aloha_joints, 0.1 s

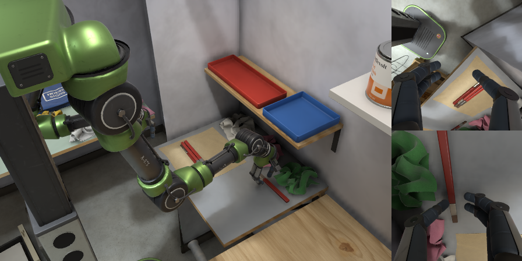R joints -10 10 80 -8 -49 -168, 600 -143 940, 4 0 -100, -100 -2 -4, 28, tips 0 -23 146, 12 22 146, -12 21 147. L joints -14 -39 132 -33 -63 -123, 292 225 1002, 8 -1 -100, 83 56 6, 59, tips 0 39 145, 12 -38 147, -12 -38 147. Torso joints 816. Base. Camera -50 -884 1997, 35 68 -64, 86 -50 -7
[-0.249, -0.677, 2.295, -0.580, -1.097, -2.152, 0.47, 0.000, 0.039, 0.145, 0.012, -0.038, 0.147, -0.012, -0.038, 0.147, -0.171, 0.175, 1.405, -0.132, -0.848, -2.940, 0.22, 0.000, -0.023, 0.146, 0.012, 0.022, 0.146, -0.012, 0.021, 0.147, 0.816, 0.000, 0.000, 0.000]

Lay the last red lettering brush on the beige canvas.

[-0.248, -0.677, 2.295, -0.580, -1.096, -2.152, 0.47, 0.000, 0.039, 0.145, 0.012, -0.038, 0.147, -0.012, -0.038, 0.147, -0.134, 0.210, 1.337, -0.114, -0.806, -2.969, 0.22, 0.000, -0.023, 0.146, 0.012, 0.022, 0.147, -0.012, 0.022, 0.147, 0.816, 0.000, 0.000, 0.000]
